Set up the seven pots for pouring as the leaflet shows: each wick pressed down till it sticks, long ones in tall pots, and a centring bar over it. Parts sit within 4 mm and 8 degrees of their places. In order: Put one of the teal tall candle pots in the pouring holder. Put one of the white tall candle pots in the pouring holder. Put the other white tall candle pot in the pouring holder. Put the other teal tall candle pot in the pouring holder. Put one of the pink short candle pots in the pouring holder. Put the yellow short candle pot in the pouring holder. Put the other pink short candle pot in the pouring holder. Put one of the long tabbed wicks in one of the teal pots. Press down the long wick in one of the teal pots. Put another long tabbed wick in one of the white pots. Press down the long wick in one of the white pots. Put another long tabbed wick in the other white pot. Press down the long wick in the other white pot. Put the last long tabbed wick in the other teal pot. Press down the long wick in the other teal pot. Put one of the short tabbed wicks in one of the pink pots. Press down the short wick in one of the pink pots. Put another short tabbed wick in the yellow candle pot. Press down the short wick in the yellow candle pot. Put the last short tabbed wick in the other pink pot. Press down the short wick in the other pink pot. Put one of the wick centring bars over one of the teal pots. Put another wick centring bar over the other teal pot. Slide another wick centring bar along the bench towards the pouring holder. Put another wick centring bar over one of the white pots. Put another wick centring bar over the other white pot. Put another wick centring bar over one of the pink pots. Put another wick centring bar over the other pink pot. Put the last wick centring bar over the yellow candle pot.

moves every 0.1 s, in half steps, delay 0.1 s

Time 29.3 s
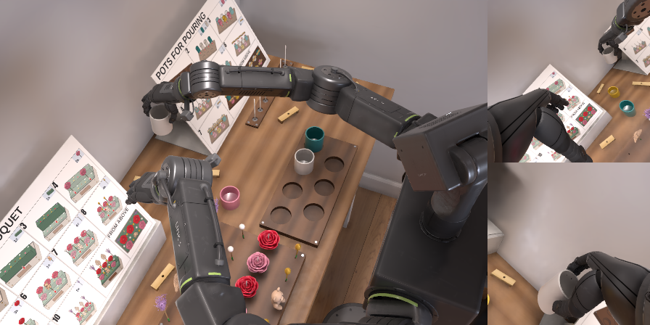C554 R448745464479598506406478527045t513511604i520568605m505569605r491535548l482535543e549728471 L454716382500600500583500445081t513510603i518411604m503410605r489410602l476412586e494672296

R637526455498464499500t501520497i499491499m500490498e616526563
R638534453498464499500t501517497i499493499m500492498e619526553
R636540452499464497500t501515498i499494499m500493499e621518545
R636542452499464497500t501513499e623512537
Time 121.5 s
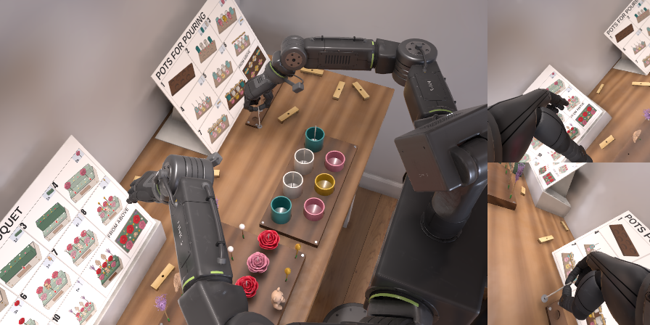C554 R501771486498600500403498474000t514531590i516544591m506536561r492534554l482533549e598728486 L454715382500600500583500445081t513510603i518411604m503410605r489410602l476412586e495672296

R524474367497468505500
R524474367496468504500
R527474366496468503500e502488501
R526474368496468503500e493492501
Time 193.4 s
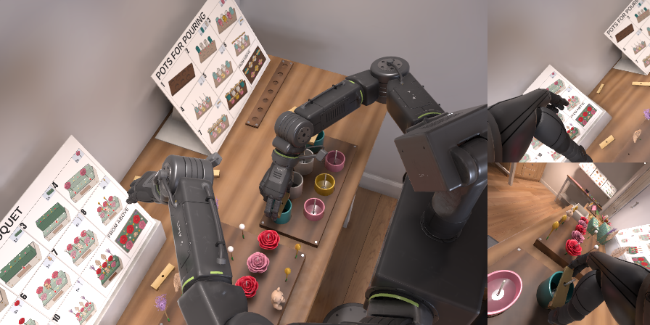C554 R513781422502600501452502412068t513498604i520581605m505577605r492534554l482533549e583739483 L454716382500600500583500445081t513510603i518411604m503410605r489410602l476412586e495672296

Rt500494500i500506500m500508500r500500501
R503498499t500494500m500508500
R503488499
R503472499t500499500
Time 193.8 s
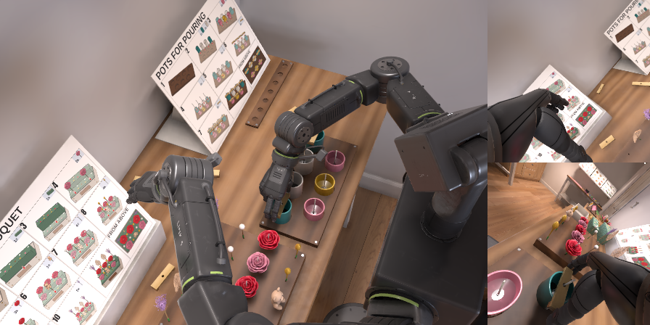C554 R513781422502600501452502412081t512492604i520587605m505585605r492534555l482533550e583739483 L454716382500600500583500445081t513510603i518411604m503410605r489410602l476412586e495672296

R498446499500504500500r500499501
R496424500499510502500
R489422504498518504500
R487434504498526504500
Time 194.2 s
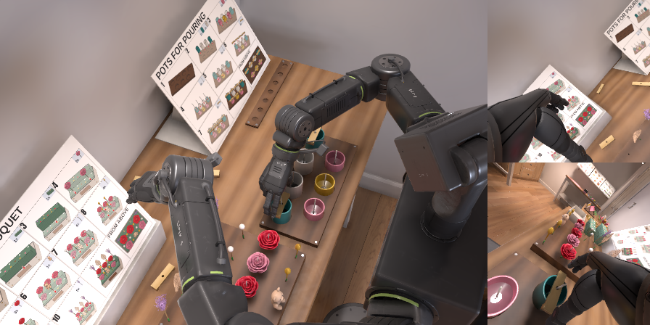C554 R512772422501600501449501414081t512492604i520587605m505586605r492534556l482533550e582735484 L454716382500600500583500445081t513510603i518411604m503410605r489410602l476412586e495672296

R487462504498524504500
R489484504499518502500
hold
hold
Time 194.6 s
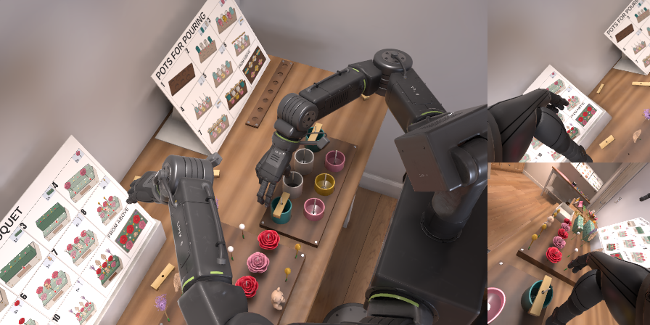C554 R510766423500600500439500421081t512492604i520587605m505586605r492533556l482533550e582734484 L454715382500600500583500445081t513510603i518411604m503410605r489410602l476412586e495672296

R501500498500502500500
hold
hold
hold
R503494499 L501494498
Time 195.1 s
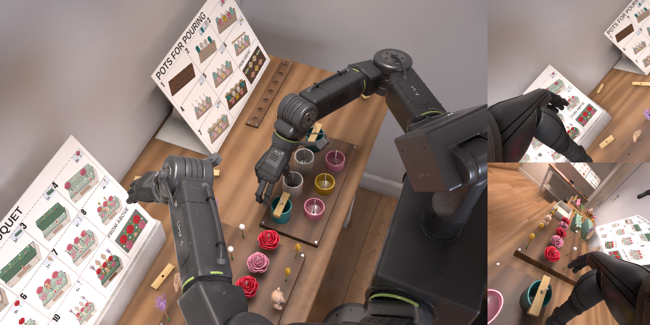C554 R510766423500600500437500422081t512492604i520587605m505586605r492533556l482533550e582734484 L454716382500600500583500445081t513510603i518411604m503410605r489410602l476412586e495672296

R503482499e500482500 L501482498e497486501
R503464499e500464500 L503464499e497468501
R501446498e498448499 L503448499e497452501
R501434498e497440501 L504436497e499444502
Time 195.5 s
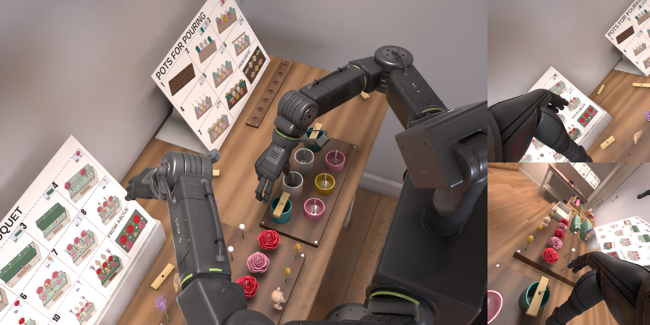C554 R510761423500600500437500422081t512492604i520587605m505586605r492533556l482533550e582729485 L454711382500600500583500445081t513510603i518411604m503410605r489410602l476412586e495668296

R501434498e497440501 L502434496e501442503
R501438498e497442501 L501436498e501444503
R503446499e498448499 L501444498e499448502
R503450499e500450500 L501450498e497450501
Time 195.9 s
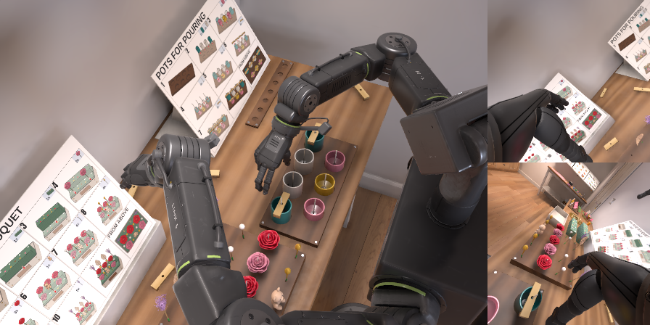C554 R510750423500600500438500422081t512492604i520587605m505586605r492533556l482533550e582719485 L454700382500600500583500445081t513510603i518411604m503410605r489410602l476412586e495658296

R503462499e501456498 L503462499e496454500
Le497470501
hold
hold
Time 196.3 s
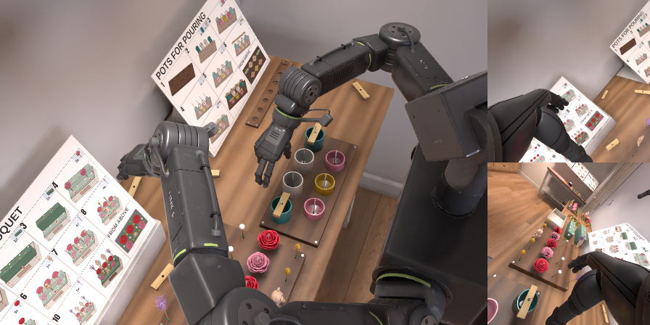C554 R510746423500600500438500422081t512492604i520587605m505586605r492533556l482533550e583714484 L454696382500600500583500445081t513510603i518411604m503410605r489410602l476412586e494652296

L501498498
hold
hold
B501502500
B504510500
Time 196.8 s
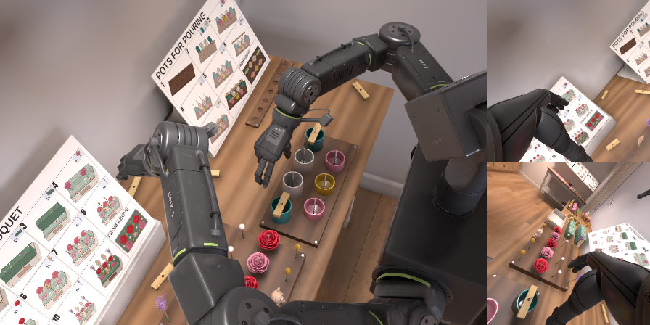C554 R510746423500600500438500422081t512492604i520587605m505586605r492533556l482533550e582714484 L454696382500600500583500445081t513510603i518411604m503410605r489410602l476412586e494652296

B510524500
B517538499
B522548499
B524552500
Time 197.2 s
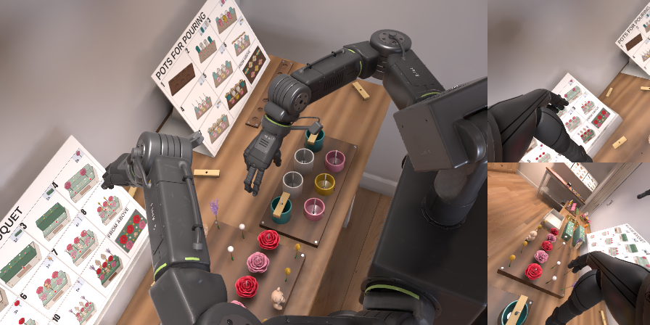C554 R499746413500600500437500422081t512492604i520587605m505586605r492533556l482533550e570714474 L443695372500600500583500444081t513510603i518411604m503410605r489410602l476412586e483653285

B523551500
B520545499
B515534499
B508519500
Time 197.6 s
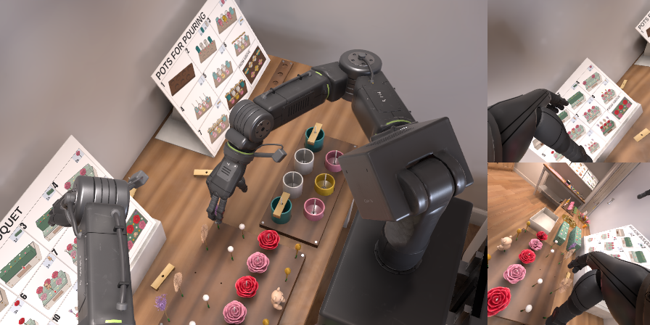C554 R482746398500600500437500422081t512492604i520587605m505586605r492533556l482533550e556714460 L426696357500600500583500444081t513510603i518411604m503410605r489410602l476412586e467652272

hold
hold
hold
hold
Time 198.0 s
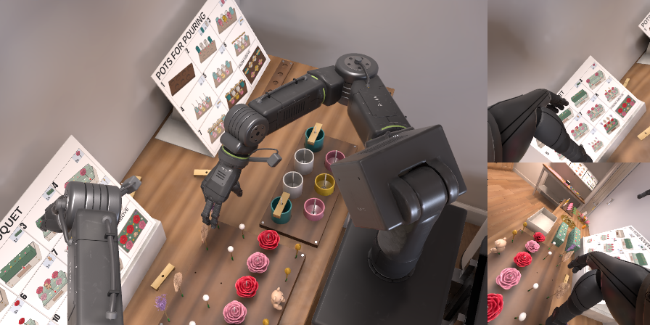C554 R483746398500600500437499422081t512492604i520587605m505586605r492533556l482533550e555714459 L427695358500600499583500444081t513510603i518411604m503410605r489410602l476412586e466652271

hold
hold
hold
hold
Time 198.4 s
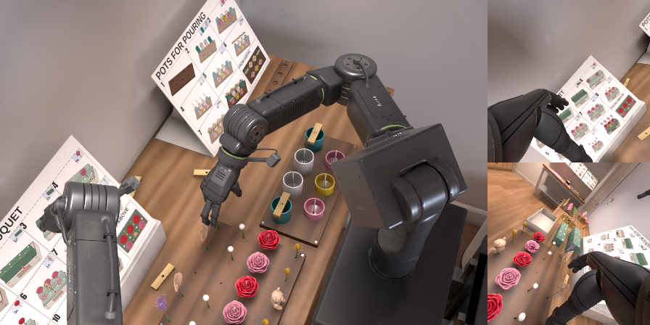C554 R482746397500600500437500422081t512492604i520587605m505586605r492533556l482533550e555714459 L425696357500600500583500444081t513510603i518411604m503410605r489410602l476412586e466652271

hold
hold
hold
hold
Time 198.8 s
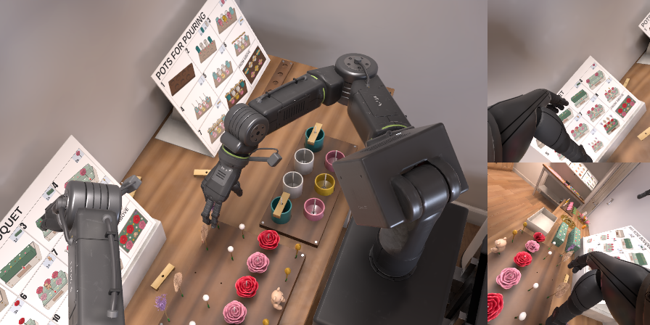C554 R482746398500600500437500422081t512492604i520587605m505586605r492533556l482533550e555714459 L426696357500600500583500444081t513510603i518411604m503410605r489410602l476412586e466652271

hold
Rt503502501
Rt525517501i501509497m500506500r500499503l500499501
Rt546542492i502522488m499518497r499504523l500498509
Rt547565475i502528482m499530490r495536544l494514532
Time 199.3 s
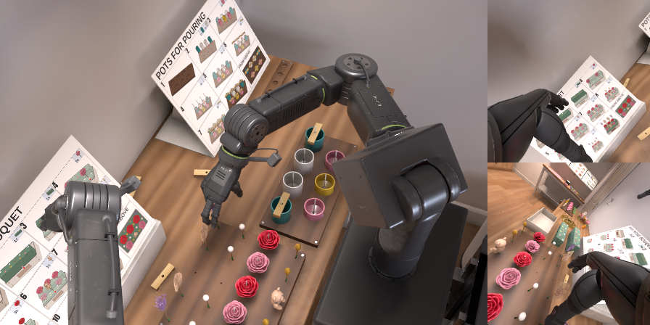C554 R482746398500600500437500422079t525499606i520592603m505589605r492533557l482533550e555714459 L426696357500600500583500444081t513510603i518411604m503410605r489410602l476412586e466652271

Rt521575461i502525479m498534483r493580529l485548534
Rt492561464i501517484m499522487r492584504l483569513
Ri501508492m499512490r498558483l488555495
Rt488511495i500502498m500502498r501514492l495524490
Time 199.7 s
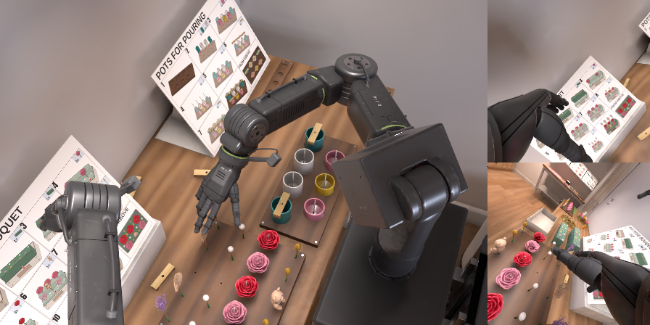C554 R482746398500600500437500422030t559579566i522618584m504625590r484610592l467585585e555714459 L426696357500600500583500444081t513510603i518411604m503410605r489410602l476412586e466652271

Rt495499504i501494506m500484510r502496503l498505496
Rt494491511i502488511m500436514r503461517l501486509
Rt487487513i502480515m501411484r505424498l510451506
Rt480485511m501428454r506423465l516435480
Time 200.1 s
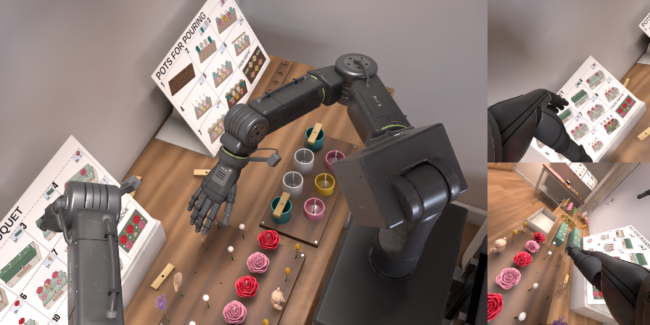C554 R482746398500600500437500422007t547580571i524612591m504588605r487597599l466591582e555714459 L426696357500600500583500444081t513510603i518411604m503410605r489410602l476412586e466652271

Rt482489506i501490506m501466452r504451450l513450461
Rt489495502i500491504r502486463l508479464
Rt497498499m500500493r500499486l503498484
Rt500498501m500500497r500500495l501500495
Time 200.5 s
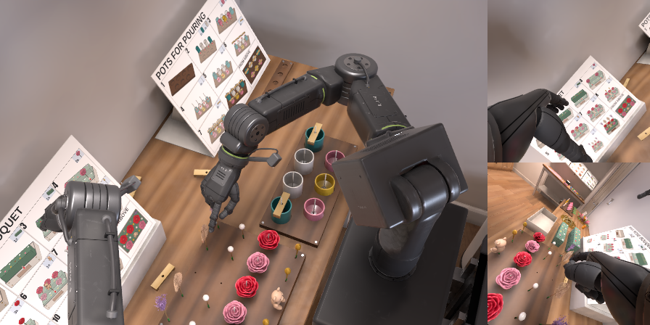C554 R482746398500600500437500422000t527568579i525596600m505534556r492531554l481531550e555714459 L426696357500600500583500444081t513510603i518411604m503410605r489410602l476412586e466652271

R499494497502498501500r500500496l500501497
R496482498502496501500t500498501
R487478496507490504500
R472486493513478506500
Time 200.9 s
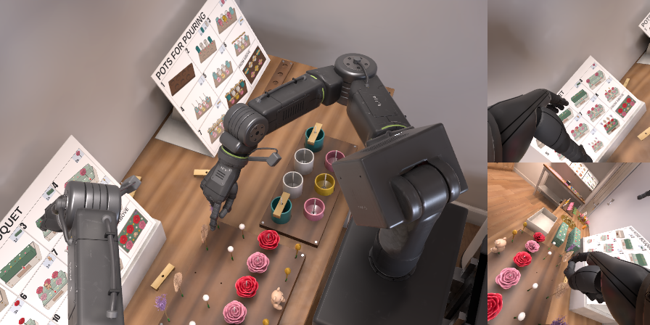C554 R481744398499600501438500421000t528566580i524593601m505534554r492531549l482531546e553713459 L426696357500600500583500444081t513510603i518411604m503410605r489410602l476412586e466652271

R459502488517470511500
R453514488521462512500
R448520488521460515500
R448522488522460518500
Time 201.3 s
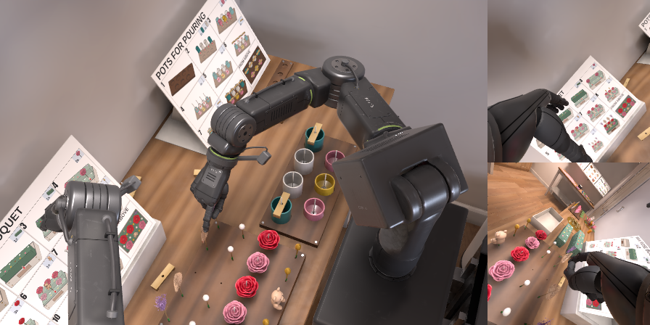C554 R474745397493599509453505412000t528566579i524593601m505534554r492531549l482531546e543714456 L426696357500600500583500444081t513510603i518411604m503410605r489410602l476412586e466652271

R448524488522460520500
R448524488521458521500
R447524489519458521500
R449524490519458521500
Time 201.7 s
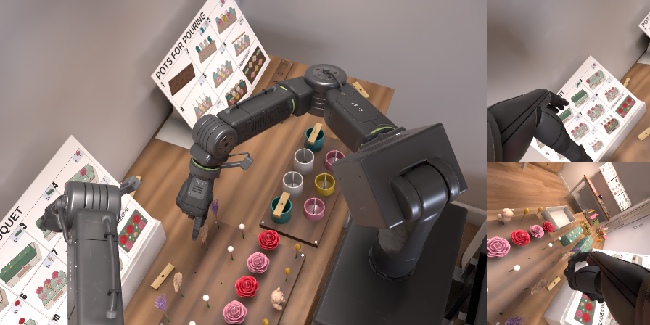C554 R463749395477596519477513404000t528566579i524593601m505534554r492531549l482531546e535717452 L426696357500600500583500444081t513510603i518411604m503410605r489410602l476412586e466652271

R448526492516460521500
R449526490515460523500
R448528492514460525500
R448530492512460526500
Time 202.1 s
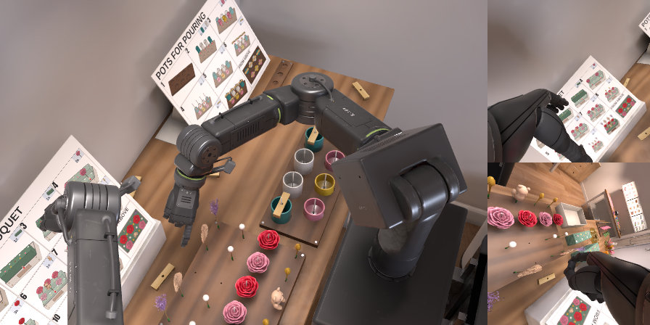C554 R455753394463591520495520402000t528566579i524593601m505534554r492531549l482531546e529719449 L426696357500600500583500444081t513510603i518411604m503410605r489410602l476412586e466652271

R448534492512460526500
R450540493509460527500
R450552493509458527500
R449566495508458529500e481532475
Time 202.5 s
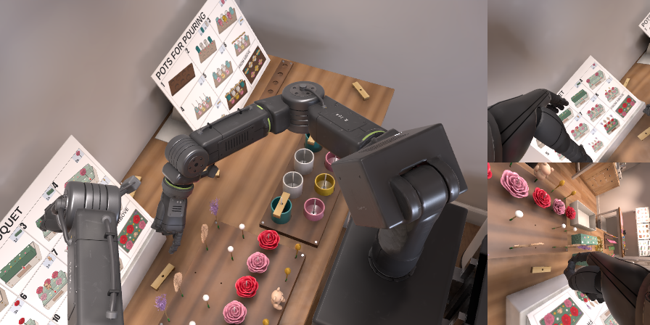C554 R445759392446583514515526405000t528566579i524593601m505534554r492531549l482531546e525723445 L426696357500600500583500444081t513510603i518411604m503410605r489410602l476412586e466652271

R452584494507462526500e483538471
R460602496505468522500
R470604496503476517500
R486588497
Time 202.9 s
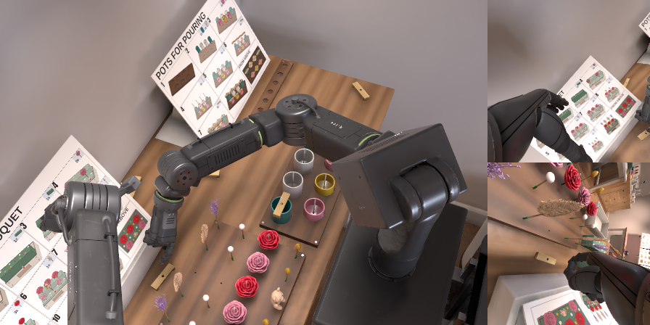C554 R437773391433574504531532411000t528566579i524593601m505534554r492531549l482531546e523730440 L426696357500600500583500444081t513510603i518411604m503410605r489410602l476412586e466652271

R495560497
R500530500501498503500
hold
R502502501
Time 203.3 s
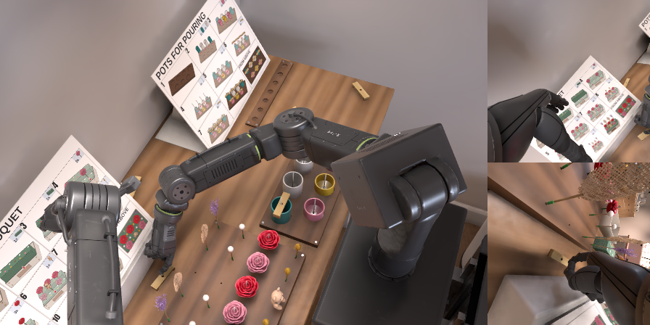C554 R435783391431572501534534412000t528566579i524593601m505534554r492531549l482531546e523734438 L426696357500600500583500444081t513510603i518411604m503410605r489410602l476412586e466652271

R503500499
hold
hold
Re489474508
Re481446515
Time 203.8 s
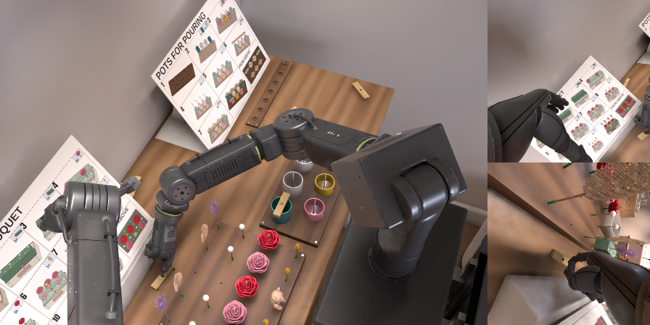C554 R435783391431572501534534412000t528566579i524593601m505534554r492531549l482531546e523733438 L426696357500600500583500444081t513510603i518411604m503410605r489410602l476412586e466652271

Re476428517
Re471422513
Re470424505
Re469422500
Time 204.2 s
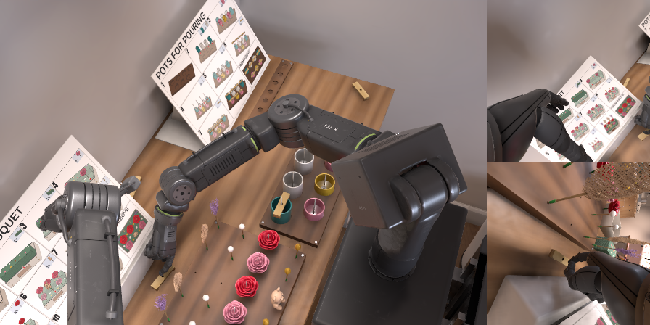C554 R435783391430572501534534412000t528566579i524593601m505534554r492531549l482531546e519721441 L426696357500600500583500444081t513510603i518411604m503410605r489410602l476412586e466652271

Re468424493
Re473434491
hold
hold
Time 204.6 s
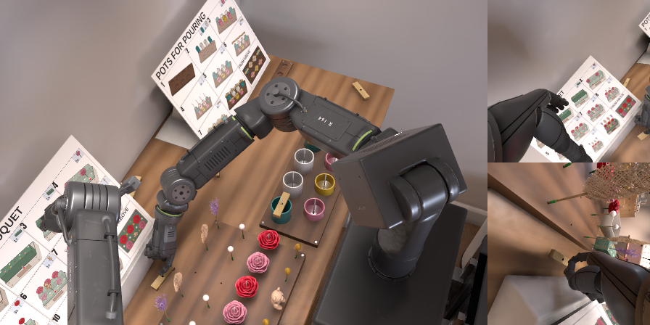C554 R435783391430572501534534412000t528566579i524593601m505534554r492531549l482531546e515709440 L426696357500600500583500444081t513510603i518411604m503410605r489410602l476412586e466652271

hold
hold
R503500499
R502510501
R504522502
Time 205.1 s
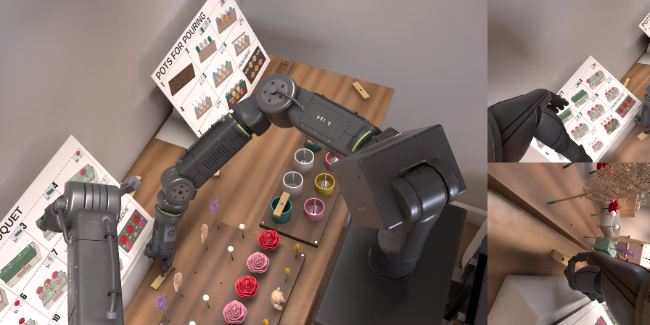C554 R435784391431572501534534412000t528566579i524593601m505534554r492531549l482531546e514709440 L426696357500600500583500444081t513510603i518411604m503410605r489410602l476412586e466652271

R504528502
R505528503
R509520513500500500500
R517510529499500497500e514508512
